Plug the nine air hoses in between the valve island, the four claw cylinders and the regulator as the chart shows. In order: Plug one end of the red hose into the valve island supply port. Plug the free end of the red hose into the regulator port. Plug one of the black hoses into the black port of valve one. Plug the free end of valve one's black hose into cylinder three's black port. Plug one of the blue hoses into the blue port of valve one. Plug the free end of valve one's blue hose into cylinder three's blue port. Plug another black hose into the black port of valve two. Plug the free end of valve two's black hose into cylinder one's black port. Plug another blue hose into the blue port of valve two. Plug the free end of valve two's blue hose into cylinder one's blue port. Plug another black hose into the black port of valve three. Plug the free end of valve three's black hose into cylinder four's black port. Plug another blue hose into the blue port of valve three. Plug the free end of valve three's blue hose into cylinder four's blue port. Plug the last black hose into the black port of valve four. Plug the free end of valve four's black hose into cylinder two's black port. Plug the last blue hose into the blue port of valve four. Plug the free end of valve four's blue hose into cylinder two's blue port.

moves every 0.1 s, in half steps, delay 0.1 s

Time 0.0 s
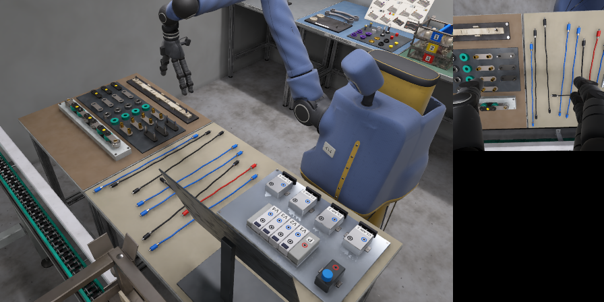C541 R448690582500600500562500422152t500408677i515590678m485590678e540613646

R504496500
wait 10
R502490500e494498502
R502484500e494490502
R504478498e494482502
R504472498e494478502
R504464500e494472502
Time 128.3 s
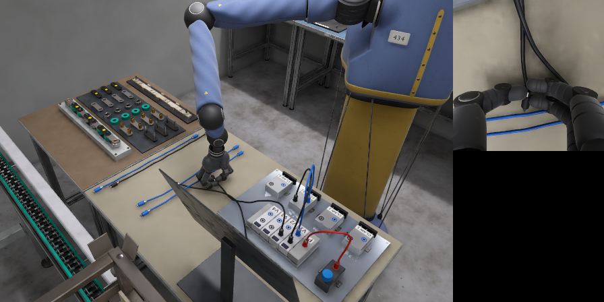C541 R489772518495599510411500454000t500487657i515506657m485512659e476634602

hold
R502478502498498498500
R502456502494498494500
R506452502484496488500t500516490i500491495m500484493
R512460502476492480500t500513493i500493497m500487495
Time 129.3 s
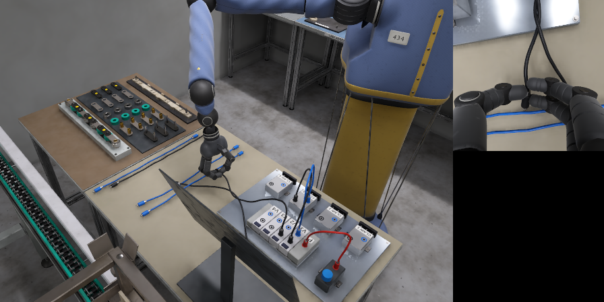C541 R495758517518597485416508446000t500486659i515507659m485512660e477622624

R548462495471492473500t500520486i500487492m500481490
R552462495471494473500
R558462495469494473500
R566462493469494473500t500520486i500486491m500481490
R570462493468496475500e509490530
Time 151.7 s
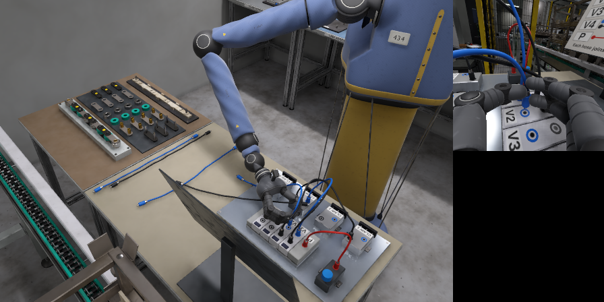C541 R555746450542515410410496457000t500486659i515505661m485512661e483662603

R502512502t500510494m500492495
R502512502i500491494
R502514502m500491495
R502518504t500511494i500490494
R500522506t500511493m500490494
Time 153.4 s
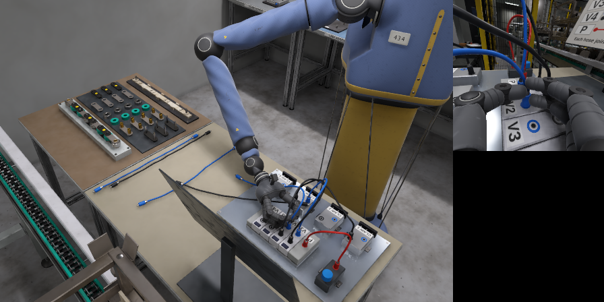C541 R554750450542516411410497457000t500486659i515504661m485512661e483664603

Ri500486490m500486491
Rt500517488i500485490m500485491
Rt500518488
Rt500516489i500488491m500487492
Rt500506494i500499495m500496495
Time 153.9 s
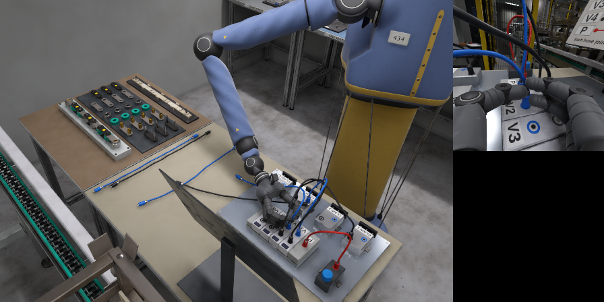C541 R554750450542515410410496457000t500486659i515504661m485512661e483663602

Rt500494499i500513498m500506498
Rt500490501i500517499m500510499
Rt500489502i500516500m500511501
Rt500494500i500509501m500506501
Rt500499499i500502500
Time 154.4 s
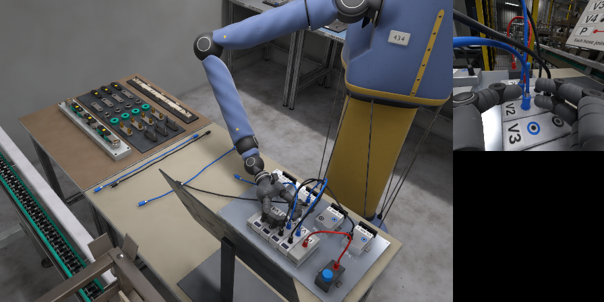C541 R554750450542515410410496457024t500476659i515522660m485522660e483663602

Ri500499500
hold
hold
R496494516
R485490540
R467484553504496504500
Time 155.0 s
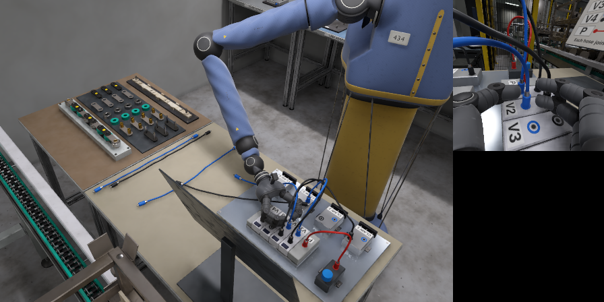C541 R553749453542515410410496457022t500477658i515522660m485522660e483661605

R447480551512488512500
R435480543520484518500
R431480539526482521500
R435482539530484521500
R439484543532486521500
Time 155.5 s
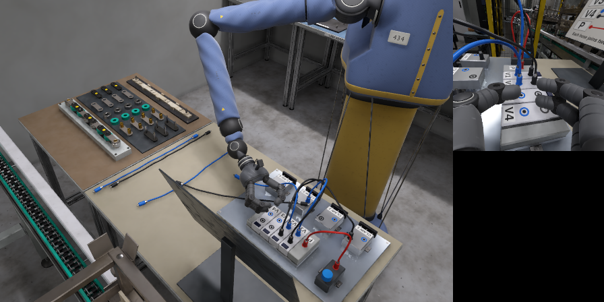C541 R537746466548535420416492446022t500477658i515521660m485522660e478639617

R445488547532486521500
R451490549532486521500
R457492551534488521500
R463494553534490521500
R469496555534490523500
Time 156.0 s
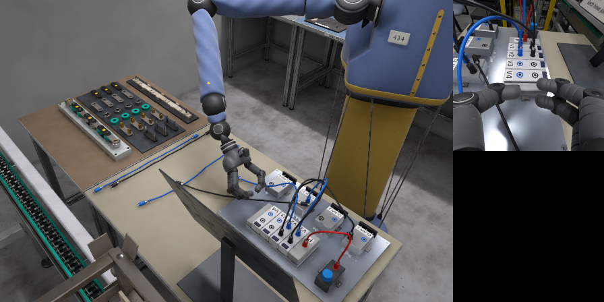C541 R523744479546564439423494436022t500477658i515521660m485522660e478626624

R471498559534490523500
R475500561534492523500
R481502564534494523500
R485502566532494525500
R485504568531494527500
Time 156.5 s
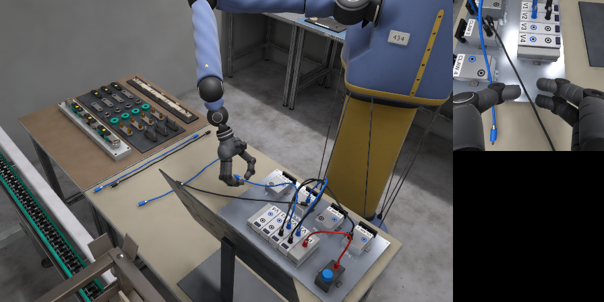C541 R516746495536585461428499431022t500477658i515521660m485522660e478622626

R489506572533496527500
R492508574531496527500
R494508578529498527500
R494510582529500529500
R494510574525500527500
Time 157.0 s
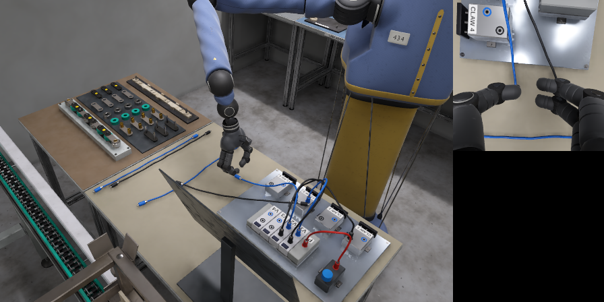C541 R512749518512599489430501429022t500477658i515521660m485522660e477623624

R495510560518500520500
R495508538512500512500
R500502516506500506500
hold
hold
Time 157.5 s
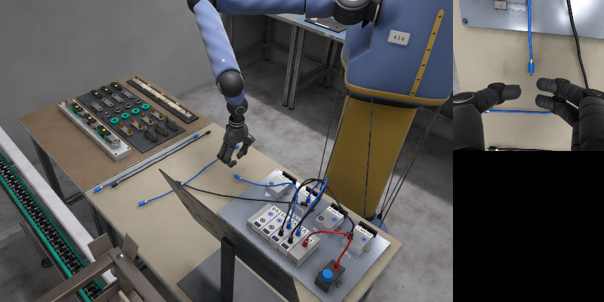C541 R510751530500600500430500429022t500477658i515521660m485522660e477624623

R512516490502498502500
R520534480504496504500e493526456
R527548473504494504500
R529554467504492504500
R524554476502494504500
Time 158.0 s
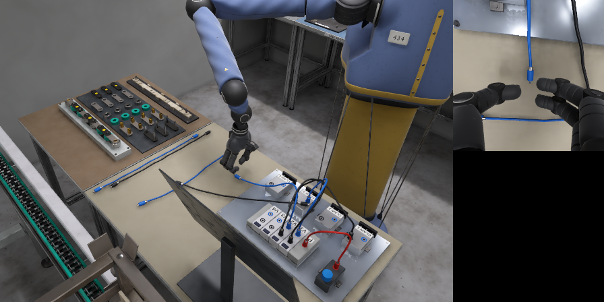C541 R514760525498600503432501427022t500477658i515521660m485522660e476632610

R516546488500496504500
R508538498500498502500
R504526500
R502512500
R502502502
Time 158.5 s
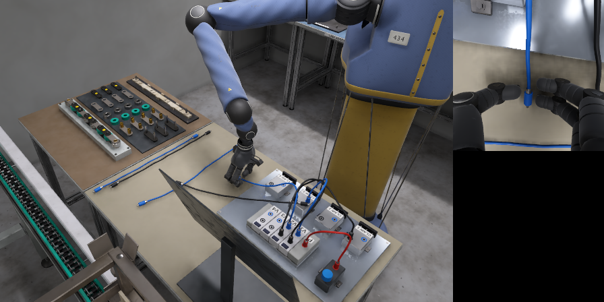C541 R516771522496600504434500425022t500477658i515521660m485522660e477638605

hold
hold
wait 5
Rt500505500i500496500m500495500
hold
Ri500496500m500495500
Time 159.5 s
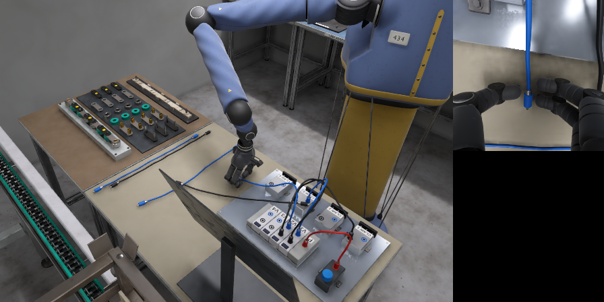C541 R516772522496600504434500425018t500479658i515520660m485520660e477638605

Rt500503500i500496500m500495500
Rt500503500i500496500m500495500
Rt500503500i500496500m500495500
Rt500501500i500496501m500499500
Rt500498500i500496501m500501500
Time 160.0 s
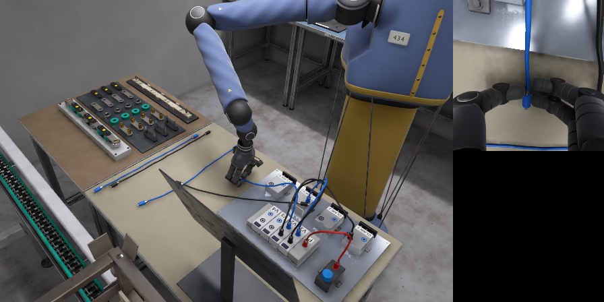C541 R516772522496600504434500425008t500483659i515514660m485514660e477638605

R502496502i500495500
Ri500495500
Rt500508496i500495497m500493497
Rt500516491i500491493m500487493
Rt500521487i500486490m500482490
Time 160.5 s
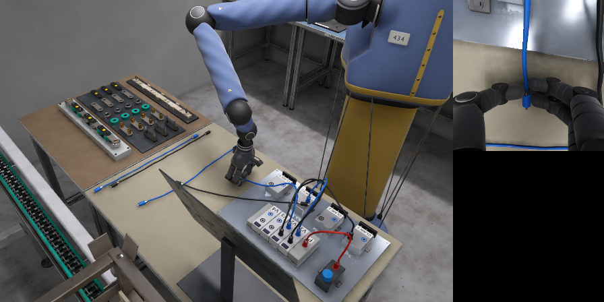C541 R516771522496600504434500425006t500483658i515508660m485514660e477638605

hold
Rt500519488
Ri500487492
Rm500482491
Rt500519487
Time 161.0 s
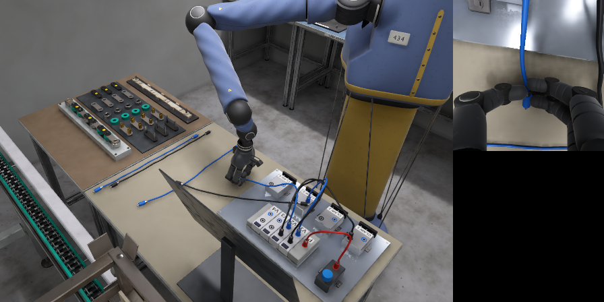C541 R516771522496600504434500425000t500487658i515506658m485513659e477638605

hold
R502484500
R502462500498498496500
R504454502492498488500
R504464504484498478500
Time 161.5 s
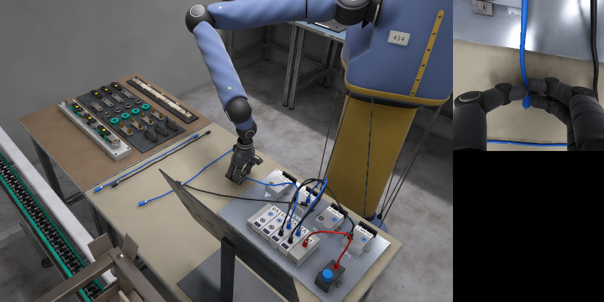C541 R516767522498600502435501424000t500487658i515506659m485513659e476634610

R506472504479498470500
R506472502477498468500
R510470498477498468500
R514470498477498468500
R518470498475498467500
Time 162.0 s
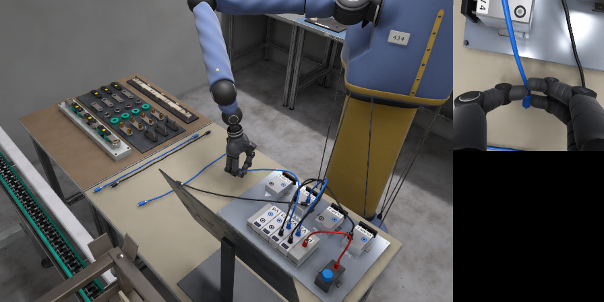C541 R519759521525596484437504423000t500487658i515506658m485513659e478621628

R520468498475498467500
R524466498475498467500
R528466499475500469500
R534468497473502469500
R538468495473502469500
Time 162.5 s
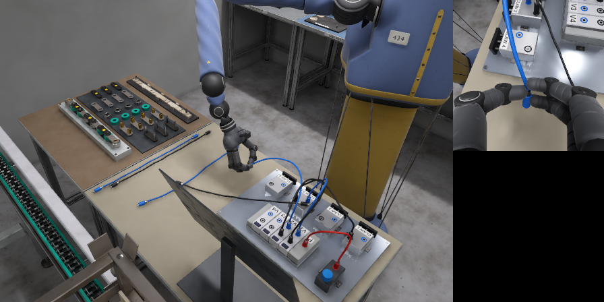C541 R525751520550579465439504421000t500487658i515506658m485513659e481613638

R544468495473504469500
R550468493473506469500
R556468491471506471500
R562470489471508473500
R568468487468512475500
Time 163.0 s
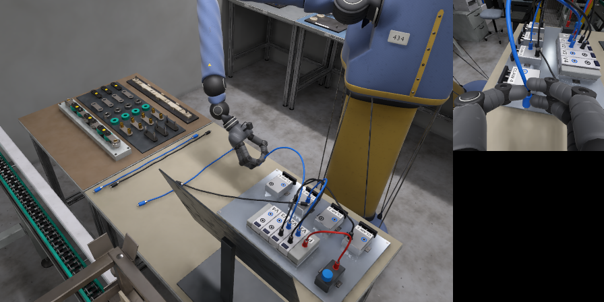C541 R539742517566552446437500423000t500487658i515506658m485513659e482612640

R576470484468514477500
R584472480470518477500
R591474476470520479500
R597474470470524483500
R603478464472528487500
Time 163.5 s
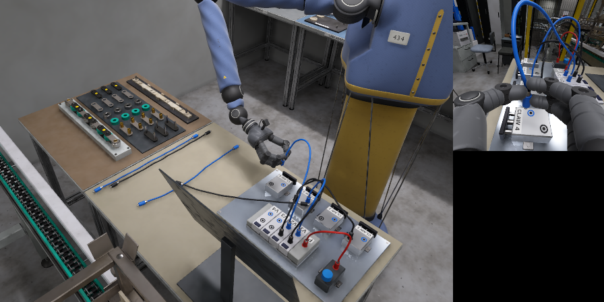C541 R560733510564523426426494434000t500487658i515506658m485513659e480624633

R603482458476530490500e497606436
R599488454480532492500e504620426
R593490452484534494500
R585494452490534496500
R577498452492532498500
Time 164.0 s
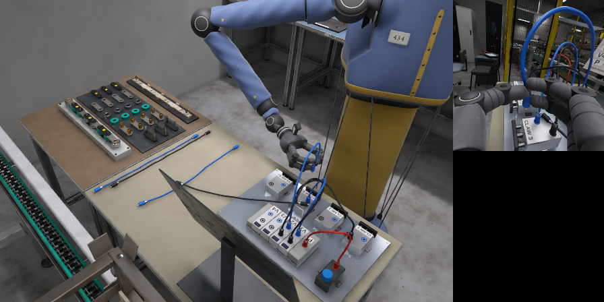C541 R583729498544505410411490456000t500487658i515506658m485513659e481649618

R569500449494530498500
R563504447498530498500e553630435
R559504445500530500500e563630441
R553506441502532500500e579636466
R549508439502532498500e596640488
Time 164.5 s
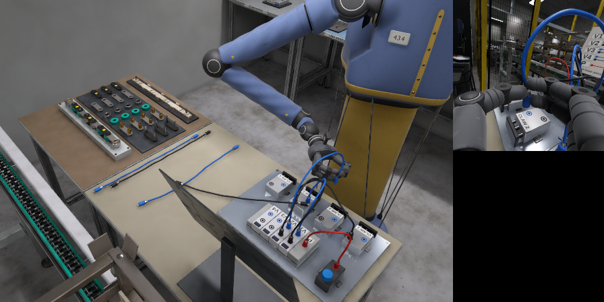C541 R601730481516500401402489484000t500487658i515506658m485513659e498692600

R545512439502532498500e604634490
R537514435504530498500e612626490
R533516433506530498500e616614484
R527522429508530496500e619602462
R526526425508530494500e619590444
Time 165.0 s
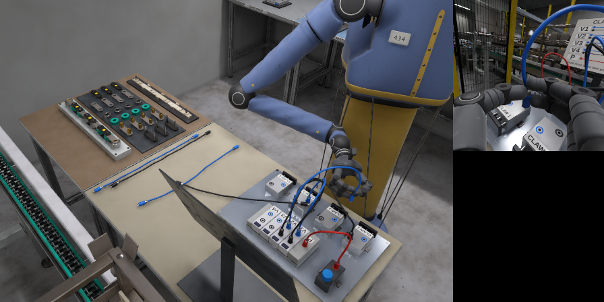C541 R610734465491503400401491509000t500487658i515506658m485513659e522719596

R526532421508532496500e625582439
R526540421508532494500e631574435
R525544431508528494500e623562450
R523540450508520496500e608550482
R517528472506514496500e582534506
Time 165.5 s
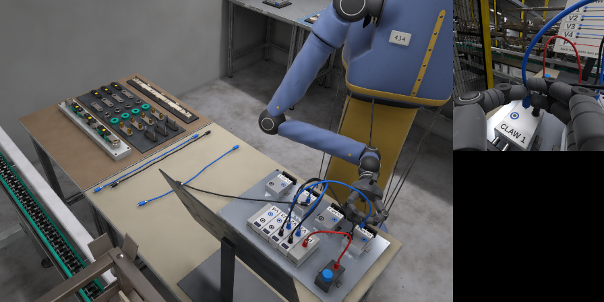C541 R615745442463510408407495536000t500487658i515506658m485513659e560743581

R510514492e542516507
hold
R502498500502500500500
hold
R504498500
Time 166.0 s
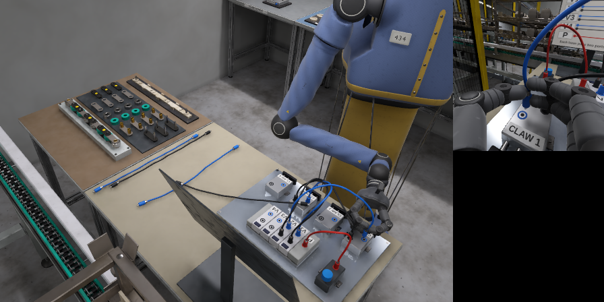C541 R616748440460513410409495540000t500487658i515506658m485513659e566745581

hold
hold
hold
hold
R508506502502500498500e508504510
R512512504504500498500e520510520
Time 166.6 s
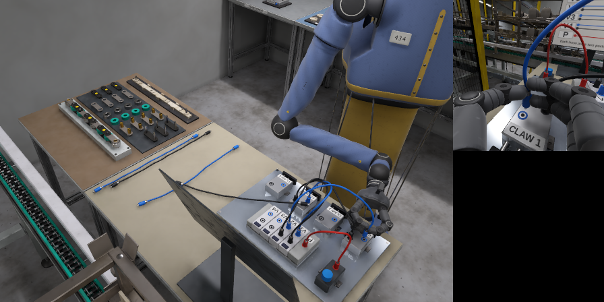C541 R616748440460514410409495540000t500487658i515506658m485513659e566745581

R510512504e520510524
R504512502e514506524
R502514502e512504524
R500514502e512506524
R502518504e512506524
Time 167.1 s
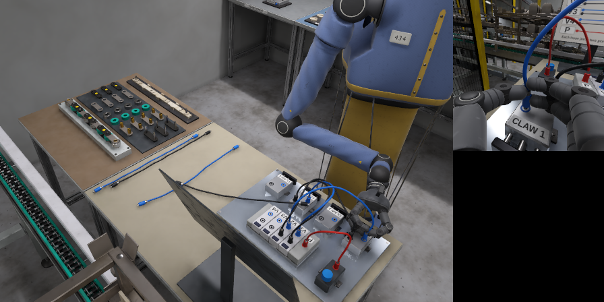C541 R618752440460515410409496540000t500487658i515506658m485513660e572748589

R500522504e511504526
R498526504e511504528
R498524506e509504526
R498524506e502502518
R498524506
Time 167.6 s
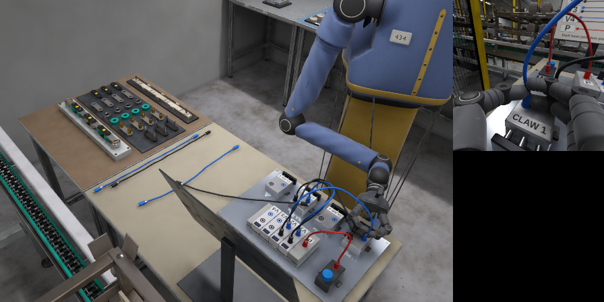C541 R618754440460515410408496540000t500486658i515506658m485513660e576749593

hold
hold
R500510504e514506520
R502496502e529510531
R504494500e522504522
hold
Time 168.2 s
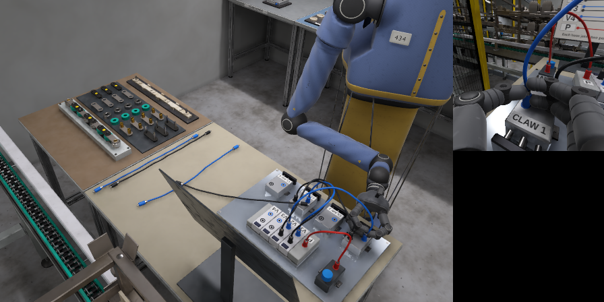C541 R618754440460516410409496540000t500486659i515506658m485513660e580750597

hold
hold
Ri500487492
Rt500513491i500493495m500488494
Rt500500498i500506500m500500498
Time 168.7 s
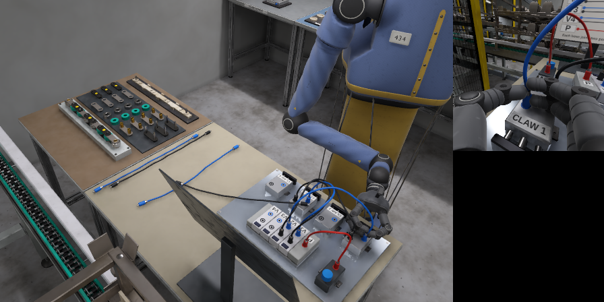C541 R618754440460516410408495540000t500486659i515506658m485513660e581750598

Rt500491501i500515501m500508500
Rt500490502i500516502m500510501
Rt500491500i500512501m500509501
Rt500497500i500505501m500504501
Rt500500499i500501500
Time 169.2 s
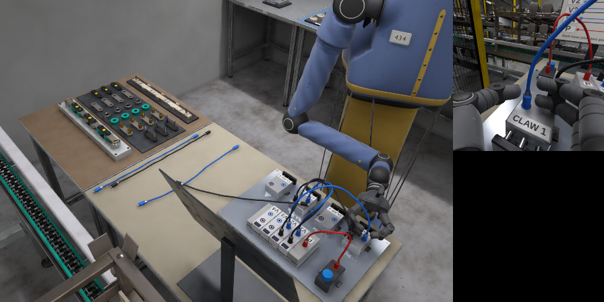C541 R618753440460516410408495540024t500476659i515523660m485523660e581750598

R502498502i500499500m500499500
hold
R504498506
R513494526
R523488550500498500500e517502554
R523486570494488504500e490492590
R516484582488478508500e436472601
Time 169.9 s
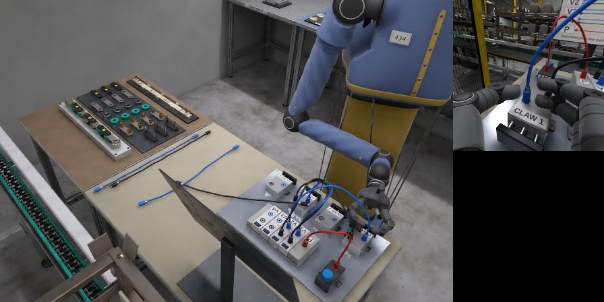C541 R620752446460516410408495539023t500477659i515522660m485522660e583750604

R498484588486470508500e406454618
R480484588486466508500e403436640
R466482589486464506500e395418646
R454482589488462506500e387400638
R442484585492462504500e381388624
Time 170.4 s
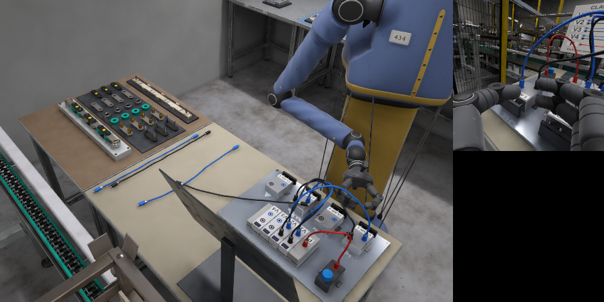C541 R617747471488503401401492511022t500477659i515522660m485522660e557732645

R434486579496462504500e382378606
R425488570500462504500e386370588
R415490566504462504500e391362572
R409492558508464504500e399364556
R405494550510466506500e411372540
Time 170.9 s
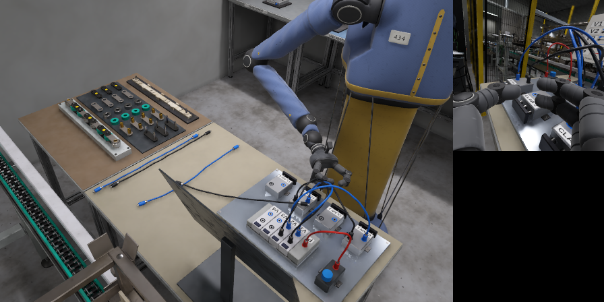C541 R599744490519503402402490480022t500477659i515522660m485522660e534705665

R401496542514466508500e421380526
R397500534518468508500e434392515
R395502526520470510500e444410503
R396502522520472514500e454428497
R394504518522474516500e460442489
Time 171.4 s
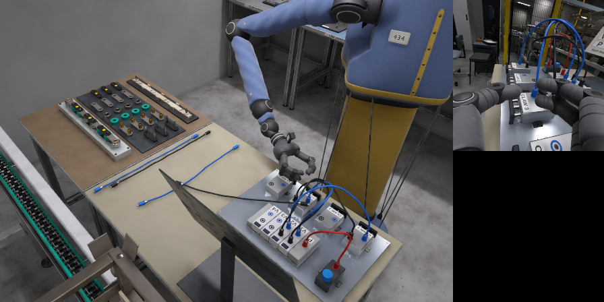C541 R572744502547519414414489450022t500477659i515522660m485522660e514674672

R394504514524476518500e441426467
R396504508524478518500
R398504504524478520500
R398504502524480522500
R398506502524482524500e430396413
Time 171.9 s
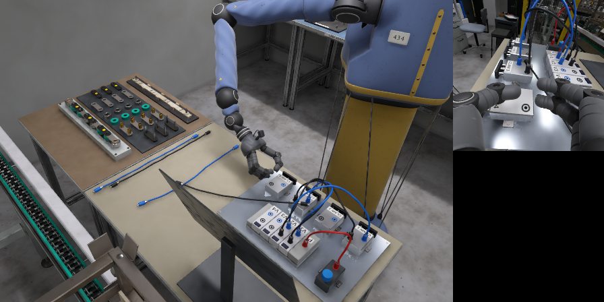C541 R541747507560547435431488428022t500477659i515522660m485522660e493647657

R400504500523482526500
R400502500523484526500
R402504502523486528500
R402502502523488530500
R404502502523488530500
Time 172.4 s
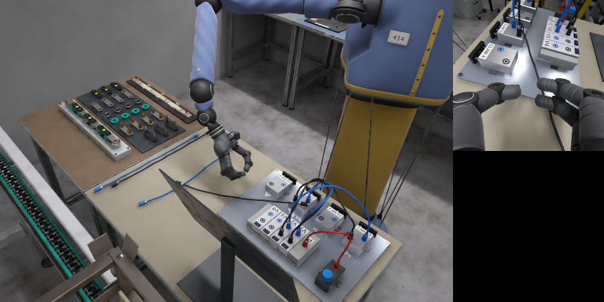C541 R513750507554572456445490417022t500477659i515522660m485522660e481624636

R404500502523490530500
R402500502523492532500
R402500506521494532500
R404498510521494534500e490434422
R404496514521496534500e494444424
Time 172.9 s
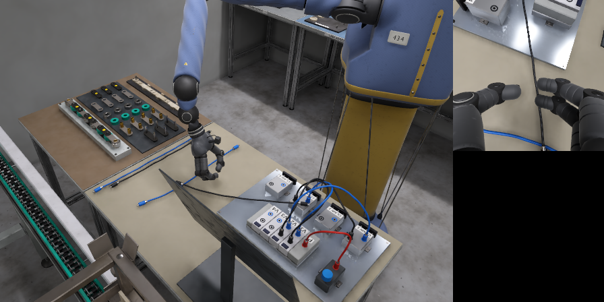C541 R485751509534591477454495411022t500477659i515522660m485522660e476604615

R402498516521498534500
R404498520521500534500
R408496522519502534500
R413498526517502532500
R429500527515502526500
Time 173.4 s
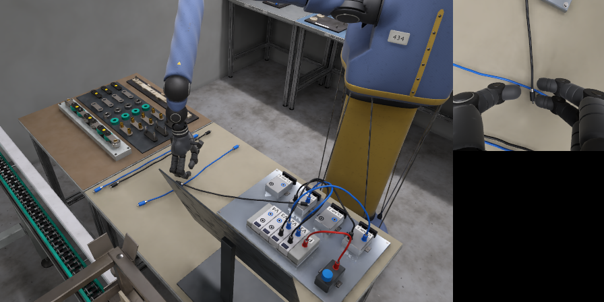C541 R461752514508599494456498410022t500477659i515522660m485522660e475594601

R448498521512504520500
R470496513506502514500
hold
hold
hold
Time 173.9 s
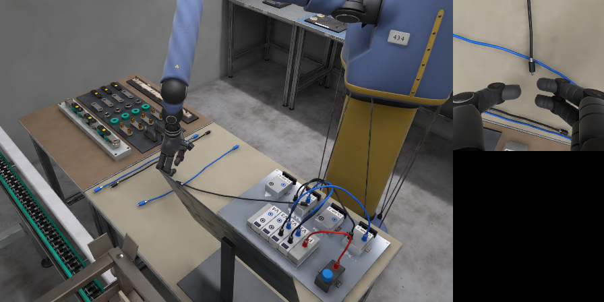C541 R449752518493600502455499411022t500477659i515522660m485522660e476591594

hold
hold
hold
R502496502
hold
R502496502
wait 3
R502496502500502500500
R500494504
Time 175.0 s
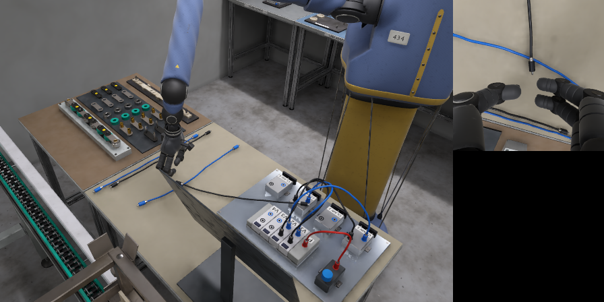C541 R448752518493600502455499411022t500477659i515522660m485522660e476591594

R498492506
R498492506
R496492506
R494490508500502502500
R494488510
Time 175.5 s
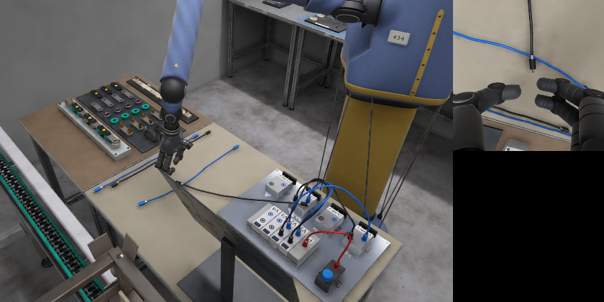C541 R447751519493600502454499411022t500477659i515522660m485522660e476591596

R494488510500502502500e500500498
R492488512500502502500e502494498
R490488512500502502500
R490488514500502502500
R490486516500502502500
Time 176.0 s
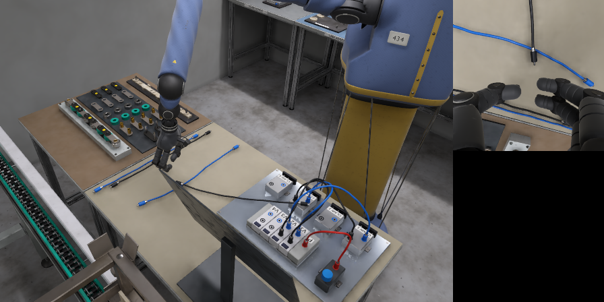C541 R444749522492600502452498412022t500477659i515522660m485522660e476590598

R490486518500502502500
R488486518500502504500e500498502
R488486518500504504500
R488486518
R488488520502502502500
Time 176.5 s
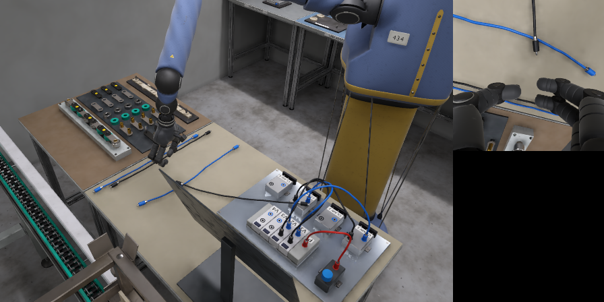C541 R440746526489599502450497413022t500477659i515522660m485522660e476589604

R488486520502504502500e500500502
R488486522500504502500e500500506
R490488524500504502500
R490486524500504502500
R490488522500504502500
